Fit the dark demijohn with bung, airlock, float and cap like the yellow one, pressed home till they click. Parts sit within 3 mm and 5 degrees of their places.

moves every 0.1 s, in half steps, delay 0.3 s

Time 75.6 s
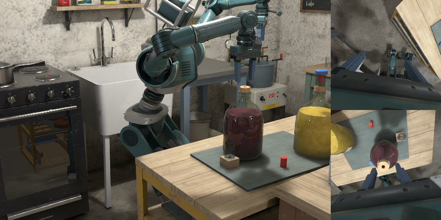C517 R571577606500600500413500451052e499542595 L622564761500600500464500407110e568521812

R454548423498472500500e457538484
R459564432500470500505
R468580444500468500500
R475592457498470500500
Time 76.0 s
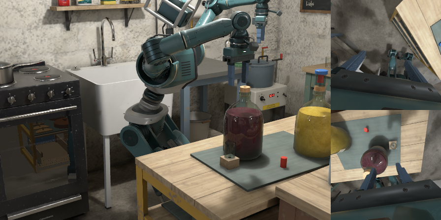C517 R561581589500600500423500436055e489550591 L622564761500600500464500407110e568521812

R485600471498472500500
R490602484500476500500
R499596494500482500500
R503592503500488500503e495520497
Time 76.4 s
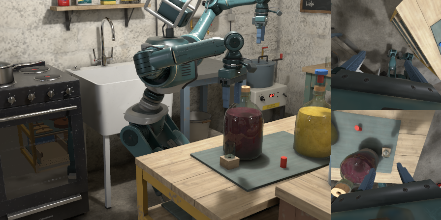C517 R556599579500600500439500421060e482560589 L622564761500600500464500407110e568521812

R506578507498494500500e498512499
R506564509
R503544505500500500500
R500528502
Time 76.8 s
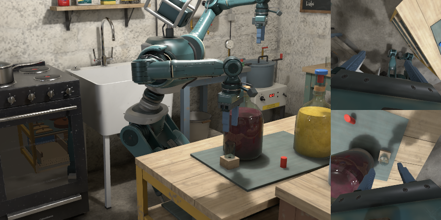C517 R556618579500600500447500415063e481564588 L622564761500600500464500407110e568520812

R500514500
hold
hold
hold
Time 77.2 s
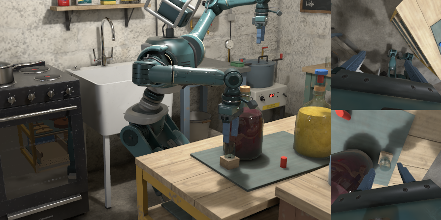C517 R556625580500600500447500415063e481566588 L622564761500600500464500407110e568520812

hold
R500514502
R500528502
R500538502
R500538500
R500532500
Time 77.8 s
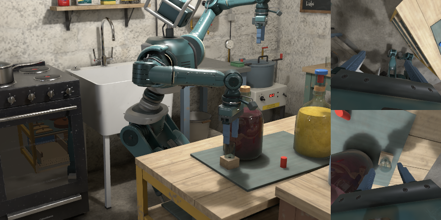C517 R556628580500600500447500415063e482566588 L622564761500600500464500407110e568520812

R500522500
R500512500
hold
hold
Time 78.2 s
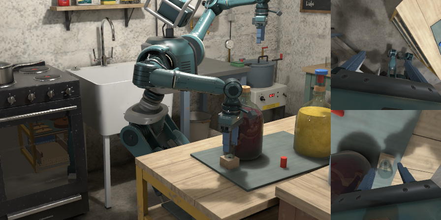C517 R557634580500600500447500415063e482568588 L622564761500600500464500407110e568520812

R500500500500500500465
hold
hold
hold
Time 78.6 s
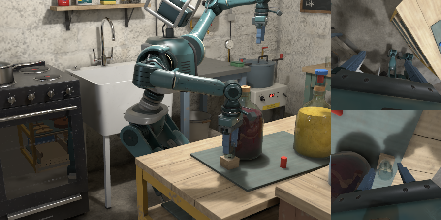C517 R556635580500600500447500415058e482568588 L622564761500600500464500407110e568520812

hold
hold
hold
hold
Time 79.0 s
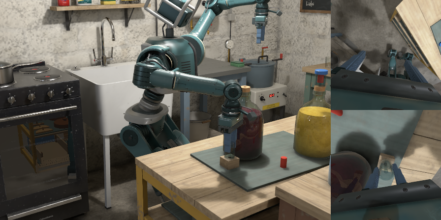C517 R556635580500600500447500415037e482568588 L622564761500600500464500407110e568520812

R500484500
R500466500
R500446498
R497432497500502500500
R496416493500508500500
R496402493500514500500
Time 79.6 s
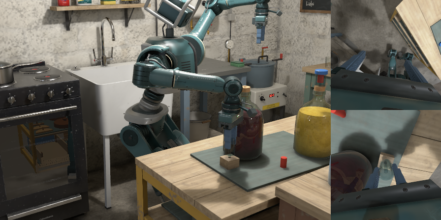C517 R556629580500600500447500415037e482567588 L622564761500600500464500407110e568520812

R500396498500520500500
R503394505500524500500
R507396513500526502500
R511398520500528502500e529454507
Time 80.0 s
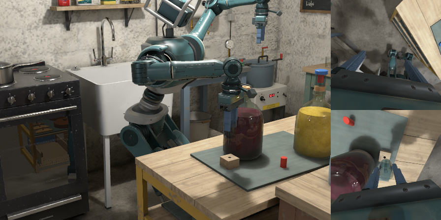C517 R556609579501600500439500421037e481564588 L622564761500600500464500407110e568520812

R518398531500530500500
R522400538500530500500
R528410547500526500500
R534416556500524500500
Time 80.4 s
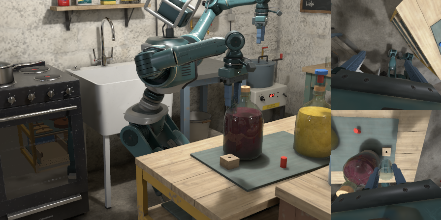C517 R558587583500600500424500435037e486555590 L622564761500600500464500407110e568521812

R538426563500518500500e540436527
R539434569500514500500e541432533
R539452569e540450529
R538474565e536470522
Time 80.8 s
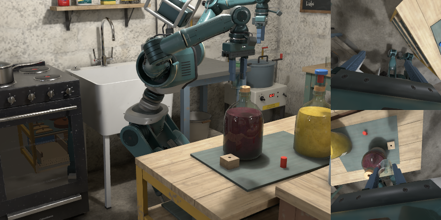C517 R564570594500600500414500449037e495544594 L622564761500600500464500407110e568520812

R530498548e526484512
R521514534
R511522518
R504524507
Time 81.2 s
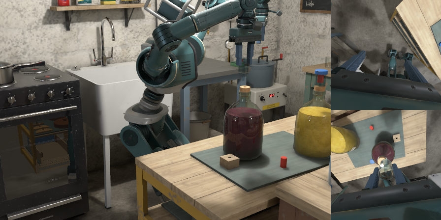C517 R572563607500600499413499451037e502536599 L622564761500600500464500407110e568520812

hold
R500506500
hold
hold
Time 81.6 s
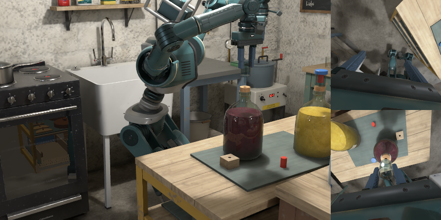C517 R573568610500600500413500451037e503537598 L622564761500600500464500407110e568520812

hold
R500510498
R500520498
R500526498
R500526500
R500526500
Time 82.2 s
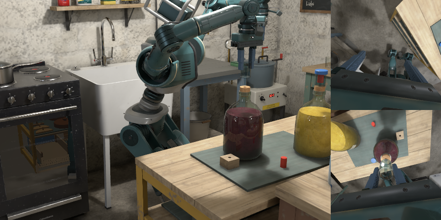C517 R573570610500600500413500451037e502538598 L622564761500600500464500407110e568520812

R500526500
R500522500
R500516500
R500508500
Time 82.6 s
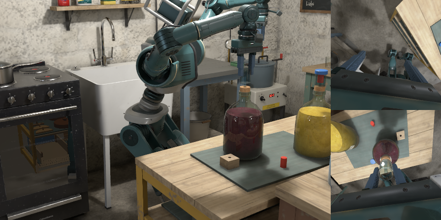C517 R573575609500600500413500451037e502541596 L622564761500600500464500407110e568520812

hold
hold
R500512500
R500522500
R500530500
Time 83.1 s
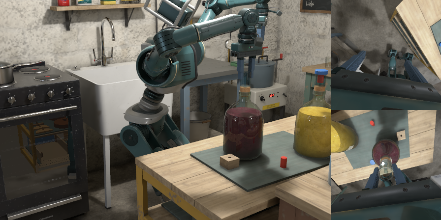C517 R573577609500600500413500451037e501542596 L622564761500600500464500407110e568520812

R500536498
hold
hold
hold
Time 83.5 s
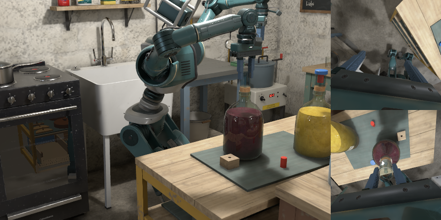C517 R573577609501600499413501451037e501542596 L622564761501600500464500407110e568520812

R500524500
R500512500
R500504500e497496503
R500496500e499492504
R498494500
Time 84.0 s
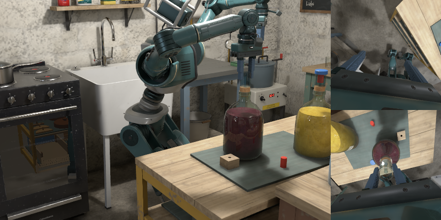C517 R573577609500600499413500451037e502542596 L622564761500600500464500407110e568520812

hold
hold
R500494500500500500515
hold
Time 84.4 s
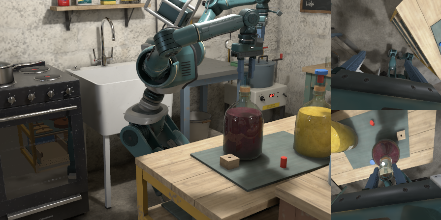C517 R573577609500600500413500451037e501541596 L622564761500600500464500407110e568521812

hold
hold
R500502500
hold
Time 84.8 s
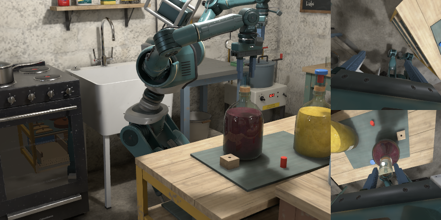C517 R573576609500600500413500451048e501541596 L622564761500600500464500407110e568520812

hold
hold
R500484500 L496500517
R498468500500498500509 L491500537
R495454505500490500500 L483498566500494500500
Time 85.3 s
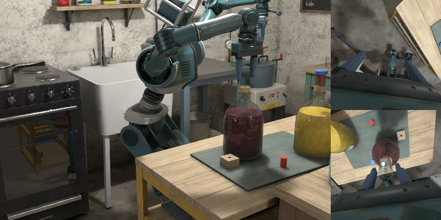C517 R573576609500600500413500451052e501541596 L622564761500600500464500407110e568520812

R492450510500478500519 L478498586500488500500
R485458516500470500500 L473498601500484500500
R479472522500466500513e488490503 L471498608502480500500e452540563
R475484525500464500500e480488503 L471498610502480500500e438524550
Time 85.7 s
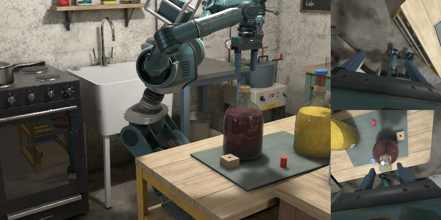C517 R572568610500600500417500445069e502538598 L619564773500600499468500405110e563525821

R473490525500462500514e476486504 L472496606502482501500e430506533
R473494525500464500500e480494501 L475498591500488502500e434496518
R474496527500464500514e483500498 L481498575e444490507
R474496529500464500500 L486498553502498500500e459488502
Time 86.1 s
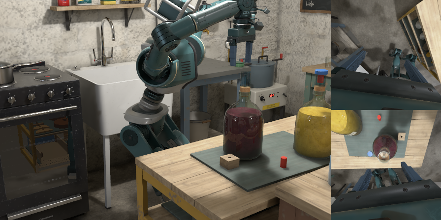C517 R567564615500600500433500425091e499536599 L613563795500600499481500402110e551531832

R471496532500466500507 L490498535502498500500e473490498
R465498535500472500500 L496498517
R464500538500480500500
R471500532502490500500 L500500500
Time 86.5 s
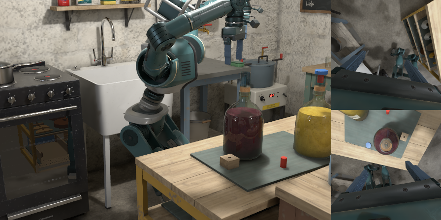C517 R562563620500600500452500412109e496536598 L610563806500600500483500401110e543530833

R479500522
hold
R497500503
R500500500500500502500
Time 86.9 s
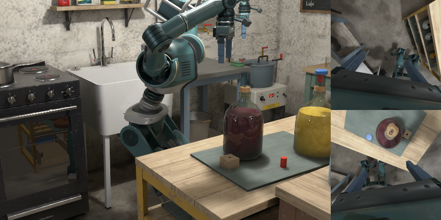C517 R555563627501600500463500407110e492538597 L609563808500600500484500401110e542529833

hold
hold
B500500496
B500501490
